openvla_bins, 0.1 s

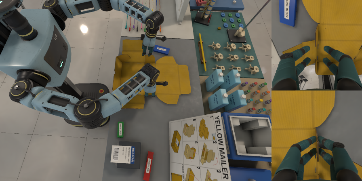R 85 10 832, 10 40 91, -4 92 -40, 0, tips 19 -7 131, 19 8 131, -19 8 131, -19 -7 131. L 64 -245 867, -11 39 91, -3 92 -40, 34, tips 19 26 131, 19 -25 131, -19 -25 131, -19 25 131. Base. Camera 825, -1 -40 -92

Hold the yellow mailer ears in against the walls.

122 127 127 126 147 120 0 128 128 128 128 128 128 128 128 128 128 128 128 128 128 128 128 128 128 80 128 128 128 128 128 128 128 128 128 128 128 128 128 128 128
